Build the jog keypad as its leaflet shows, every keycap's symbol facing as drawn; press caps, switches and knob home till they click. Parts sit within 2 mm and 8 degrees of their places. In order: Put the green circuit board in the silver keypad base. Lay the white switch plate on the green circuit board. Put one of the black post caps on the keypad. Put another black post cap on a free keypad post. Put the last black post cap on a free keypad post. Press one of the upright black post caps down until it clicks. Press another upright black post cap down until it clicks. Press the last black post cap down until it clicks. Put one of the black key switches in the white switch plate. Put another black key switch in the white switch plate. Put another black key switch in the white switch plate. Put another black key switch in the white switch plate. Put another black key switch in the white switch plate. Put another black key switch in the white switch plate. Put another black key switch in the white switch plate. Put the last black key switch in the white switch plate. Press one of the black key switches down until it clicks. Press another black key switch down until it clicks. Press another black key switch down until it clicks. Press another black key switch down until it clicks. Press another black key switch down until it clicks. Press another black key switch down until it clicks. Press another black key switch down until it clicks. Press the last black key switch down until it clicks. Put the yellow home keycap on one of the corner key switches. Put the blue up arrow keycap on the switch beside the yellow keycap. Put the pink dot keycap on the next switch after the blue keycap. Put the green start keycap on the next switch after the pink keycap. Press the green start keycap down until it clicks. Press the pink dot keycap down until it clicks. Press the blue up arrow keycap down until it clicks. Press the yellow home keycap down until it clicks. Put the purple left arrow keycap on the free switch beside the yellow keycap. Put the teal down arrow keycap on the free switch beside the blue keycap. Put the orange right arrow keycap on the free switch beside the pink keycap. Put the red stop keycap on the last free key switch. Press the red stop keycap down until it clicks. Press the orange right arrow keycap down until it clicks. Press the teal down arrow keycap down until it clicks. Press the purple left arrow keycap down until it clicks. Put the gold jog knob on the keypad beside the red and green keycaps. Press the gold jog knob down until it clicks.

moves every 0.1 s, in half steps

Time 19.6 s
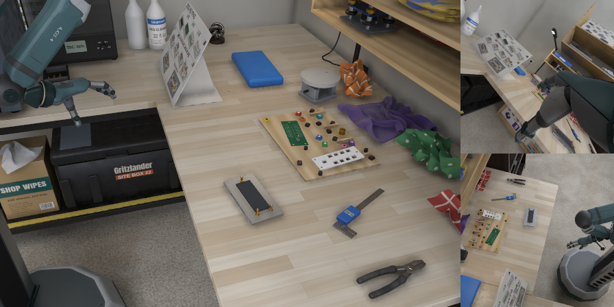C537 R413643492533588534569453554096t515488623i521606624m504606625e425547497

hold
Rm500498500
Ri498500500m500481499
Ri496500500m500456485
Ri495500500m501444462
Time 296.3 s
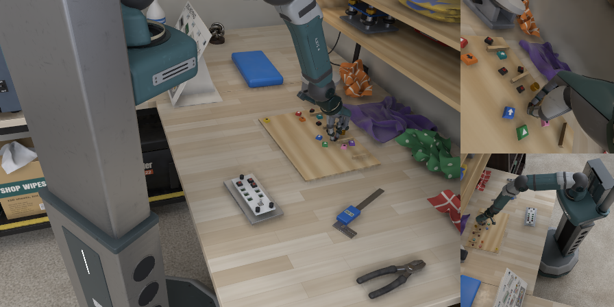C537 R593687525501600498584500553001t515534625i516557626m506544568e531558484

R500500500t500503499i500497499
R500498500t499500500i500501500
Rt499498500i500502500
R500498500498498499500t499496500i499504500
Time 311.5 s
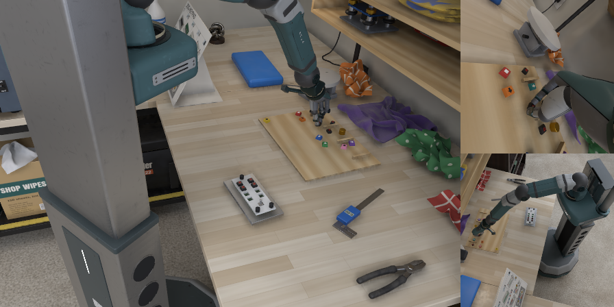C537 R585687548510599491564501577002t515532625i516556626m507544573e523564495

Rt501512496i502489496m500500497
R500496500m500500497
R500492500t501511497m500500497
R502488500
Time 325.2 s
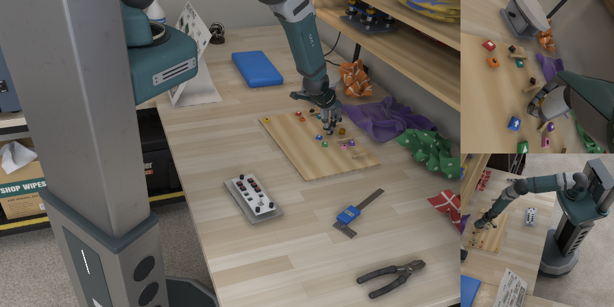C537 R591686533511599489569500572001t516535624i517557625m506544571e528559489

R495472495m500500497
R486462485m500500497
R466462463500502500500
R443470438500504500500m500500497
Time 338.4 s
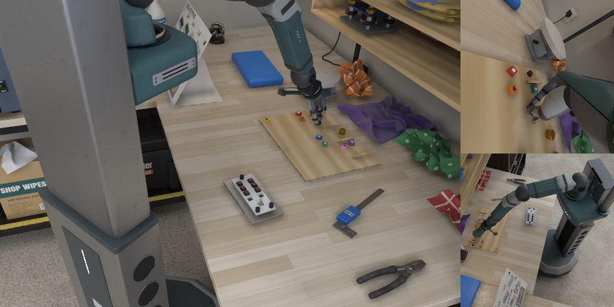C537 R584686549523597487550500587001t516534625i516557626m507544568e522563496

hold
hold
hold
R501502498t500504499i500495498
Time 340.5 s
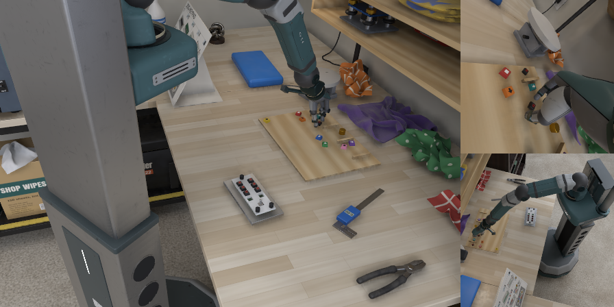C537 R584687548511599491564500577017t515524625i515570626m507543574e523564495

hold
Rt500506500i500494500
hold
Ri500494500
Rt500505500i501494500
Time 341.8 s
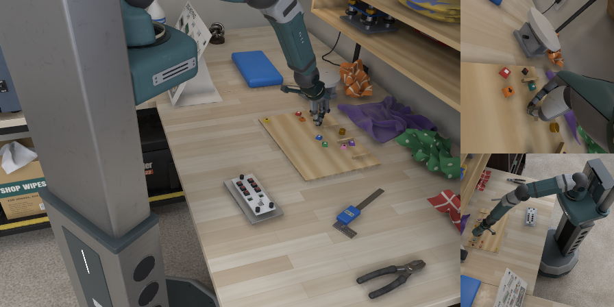C537 R585687548511599491564500577001t515535624i516557626m507544572e523564495

R500494500i502489496m500500497
R500490500m500500497
R500486500m500500497
R496474493
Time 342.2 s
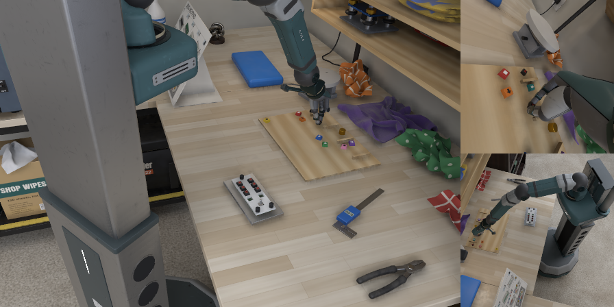C537 R584685548511599491564500577000t515535624i517557625m507544568e523562495

R489462482500502500500m500500497
R474462453500504500500
R457470424498504500500
R446484406498506500500m500500497
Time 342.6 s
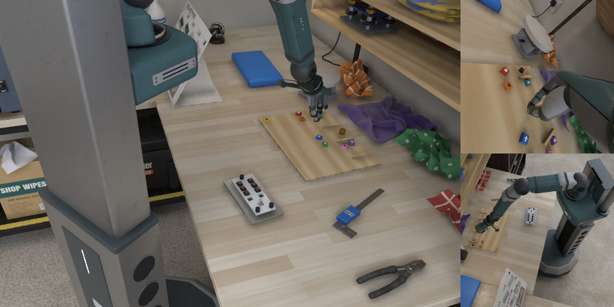C537 R579678540511599491565499576000t515535624i517557625m507544565e525548494

R441494401498506500500
R440500399498506500500
R442500399498508500500t502511497i501490497m500501499
R442502399498508500500
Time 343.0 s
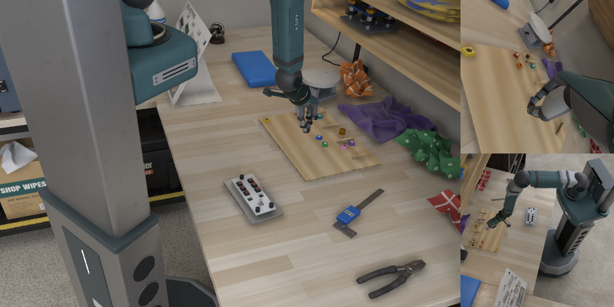C537 R567677520511599490569500573000t515535624i517557626m507544563e528539490

R442502399498510500500
R442502399498510499500
R442502397498512499500
R442502399498512500500
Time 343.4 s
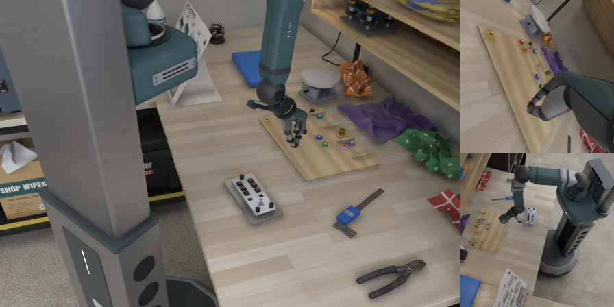C537 R555677499511599488574500568000t516536624i517558626m507545563e531537484

R442502399498514500500
R442502397498516500500
R442502397498518499500
R444500398498520499500
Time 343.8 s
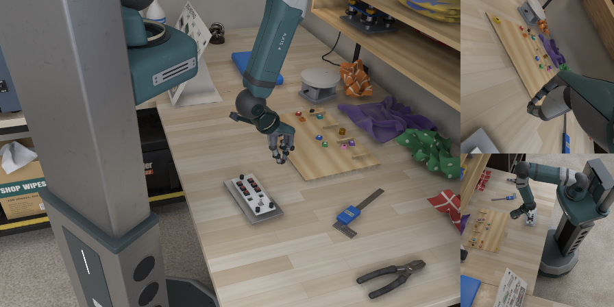C537 R542677479510599486581500559000t516536624i517558626m507545563e536539475

R442502397498522499500
R444504398498524500500
R448508406498526500500
R462514431498520500500
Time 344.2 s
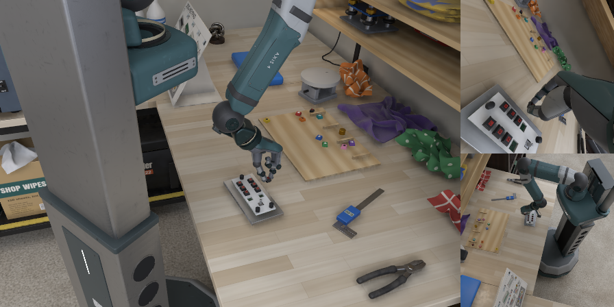C537 R532678461508598484588500547000t516536624i517558626m507545563e541547461

R477518458498512499500
R488516478498506499500
R495512487t502509497i501488496
R498506492500502500500
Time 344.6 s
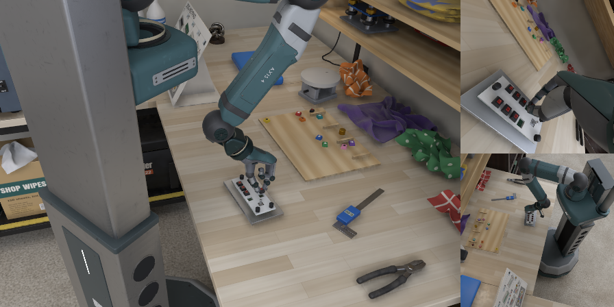C537 R527681453508598483592500540000t516536624i517558626m507545563e542552455

hold
hold
hold
R502504500
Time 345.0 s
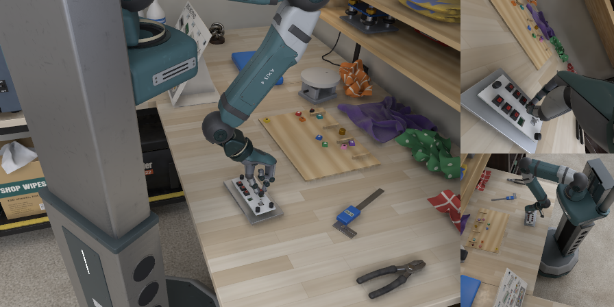C537 R527681453507598483592500539001t517535624i517557626m507545563e542553454

R504508499500502500500
R504508499
R502506500
R500506500
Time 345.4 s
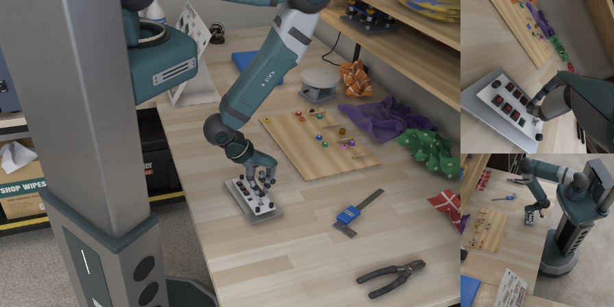C537 R527683453507598483592500538001t517535624i517557626m507545563e542554454

hold
R500502500500500500500
hold
hold
Rt500505498i500495498
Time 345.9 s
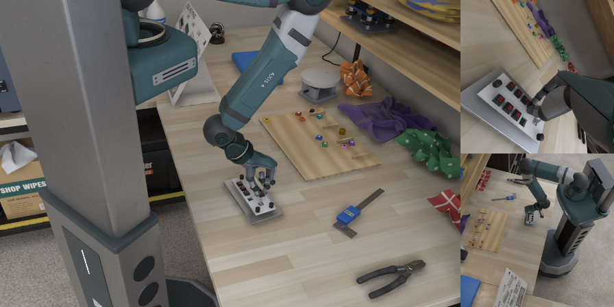C537 R527683453507598483592500538001t517535624i517557626m507545563e542554454

Rt500499500i500499500
Rt500498500i500502500
Rt500496500i500504500
Rt500493500i499508499m500500502
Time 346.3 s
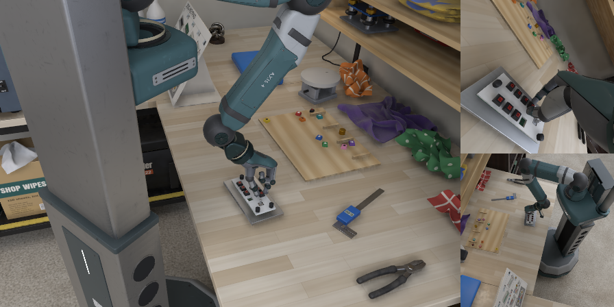C537 R527683453507598483592500538004t516533624i516558626m507545563e542554454

Rt499493500m500497504
Rt499495500i499505500m500499507
Rt499498500m500500504
R500492502t500501500m499500503
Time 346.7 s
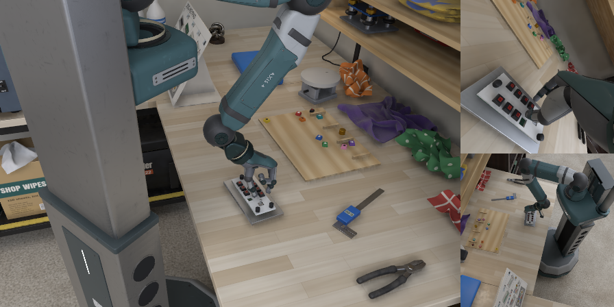C537 R527683453507598483592500538013t515526624i515566625m507543568e542554454

R503476505500498500500t500502500i500499500m499501504
R513468526500492500500
R527472559502484501500t500502500m500501504
R543482590505478503500
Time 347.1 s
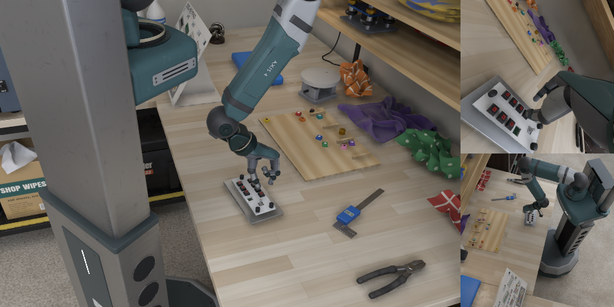C537 R530678458508598484590500544012t515528624i515565626m506544572e542547460

R554490610505476503500m500500502
R556496618505476503500
R557498622505480503500
R555500622507482502500
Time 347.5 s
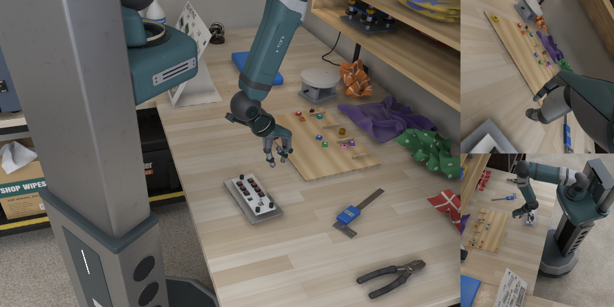C537 R542677481508599488582500557011t516529624i515565626m506544574e536539476

R554500621505486503500
R554498621505488503500
R554498621505490503500
R554498621505490503500
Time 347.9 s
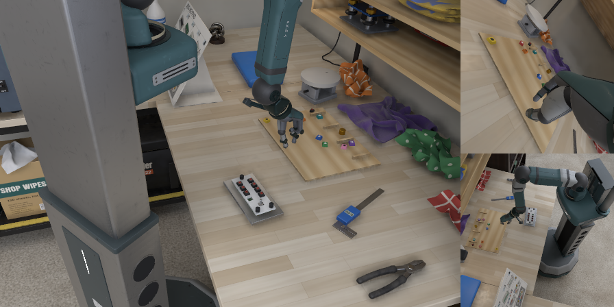C537 R552677502507599492577500564011t516529624i515565626m506544574e529536487

R554498621505492503500
R554500621505494503500
R556500618505496503500
R556498620505496503500
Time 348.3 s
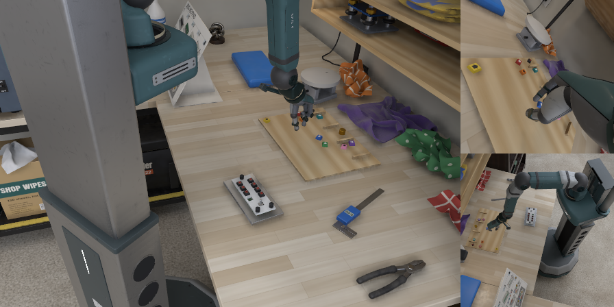C537 R565677530504600495573500568011t516529624i515565626m506544574e525540494

R554498619505498503500
R556500618505498503500
R556502618505500503500
R551508607505500503500
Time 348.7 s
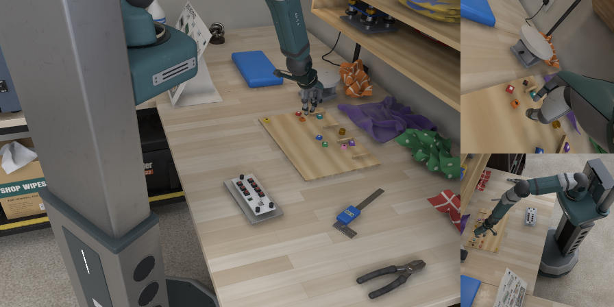C537 R577678554501600498572501569011t516529624i515565626m506544574e521552499

R543518590
R529520559504500501500
R513512528
hold
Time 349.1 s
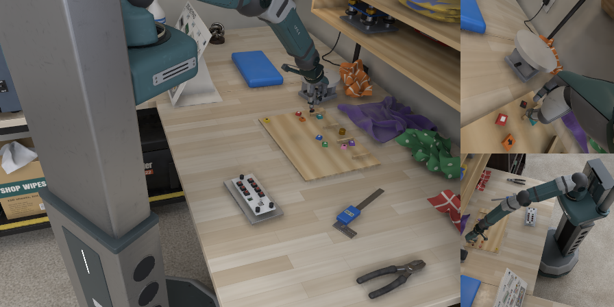C537 R583681567499600500572501569011t516529624i515565626m506544574e517570498

hold
hold
R499514511500498500500t500497500i500503500
R496526517500496500500
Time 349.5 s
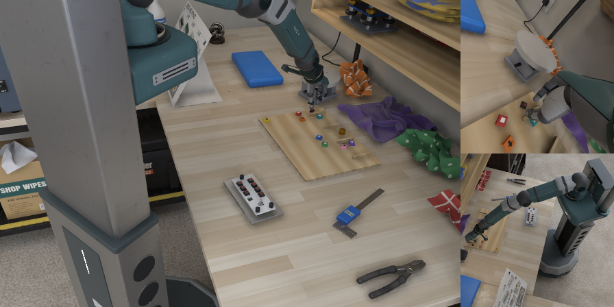C537 R583681568500600500572500570011t515528624i515566626m506544574e517572498

R495532514
R499526504
R500516500
hold
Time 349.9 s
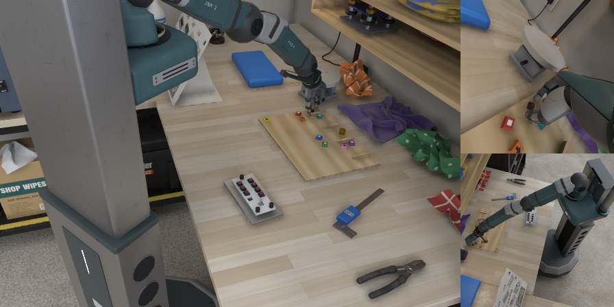C537 R583687570500600500571500570015t515526624i515568626m506544574e513585495

hold
hold
Rt500506500i500495500
R500500500
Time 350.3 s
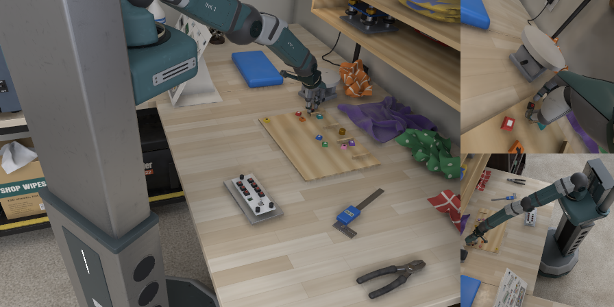C537 R583687570500600500571500570012t515528624i515566626m506544574e512586495

R500502500i500495500
Rt500504500i500494500
Rt499504500i500494500
R500498500t500504500i501494500
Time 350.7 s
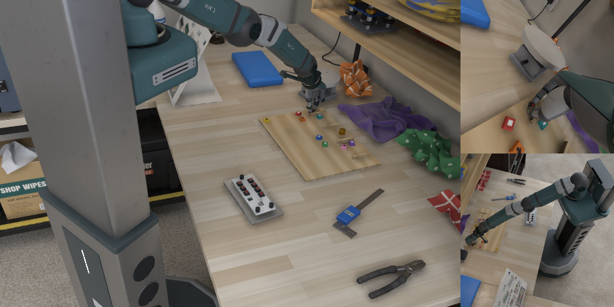C537 R583687570500600500571500570003t515533625i516560626m506544574e512587494

Rt500504500i501494500
Rt501503499i501496499
Rt501506498i501493497m500500498
Rt501510496i502489495m500500497
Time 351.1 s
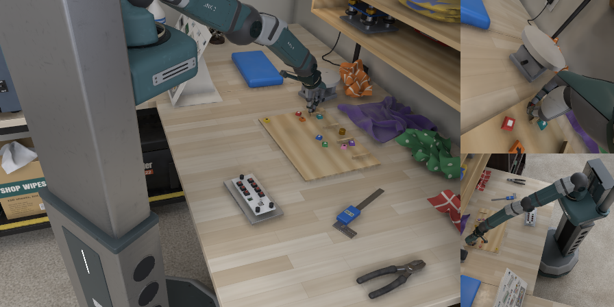C537 R583687570500600500571500570001t516534624i516557626m506544573e512586495

Ri501490496
Rt500511497i501490497m500500497
Rm500500497
Rm500500497
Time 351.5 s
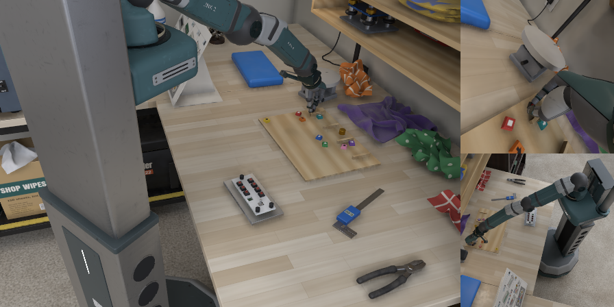C537 R583687570500600500571500570001t515535624i516557626m506544570e512586495

Rt501510497m500500497
hold
Rm500500497
hold
R500494500
R500482500m500500497
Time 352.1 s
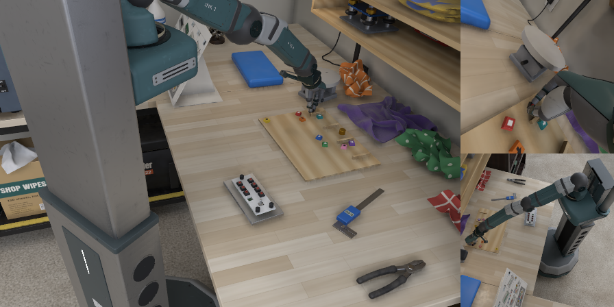C537 R583687570500600500571500570001t515535624i516557626m506544566e513585495

R499474486500502500500
R492476459500504500500
R485482430500506500500
R480490410500508500500
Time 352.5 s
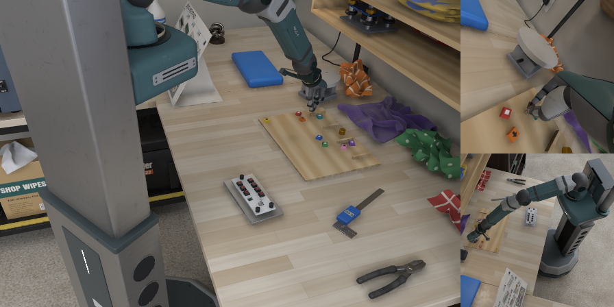C537 R581682563501600501573499569001t515535624i516557626m506544563e519565499

R477500405499510502500
R480510412499510502500
R486520433
R493528463498502500500
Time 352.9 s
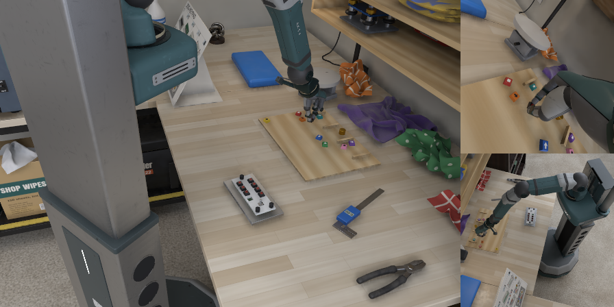C537 R577683546500600501577499564001t515535624i516557626m506544563e523554496

R497526486
hold
R500504500
R502500500
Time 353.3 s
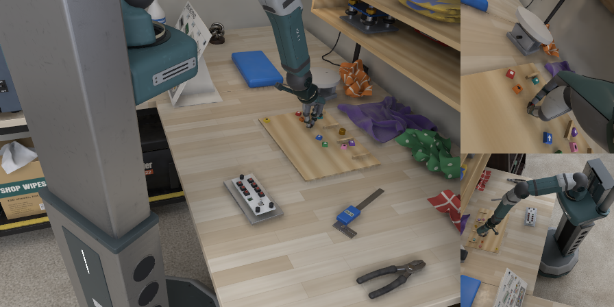C537 R577687544500600500577500564001t515535624i516557626m506544563e524557495

hold
R500500500498496499500t501508497i501492497m500501499
R499500502492482492500t501507498i501493498
R497500503486470485500t501506498i501494498
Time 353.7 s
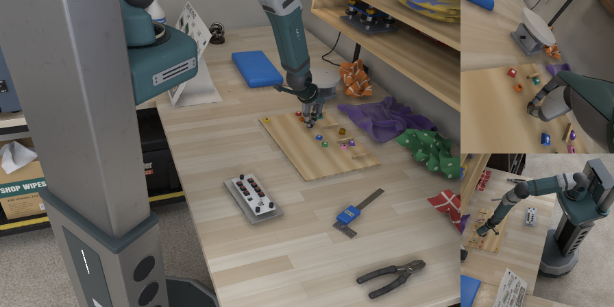C537 R577687544504600496572500570001t516535624i516557626m506545563e523557495

R495502503483462480500t501505499i501495499m500500501
R495502503482460478500m500499502
R495502503484464477500m500499503
R494502501487472482500t500504499i500495498
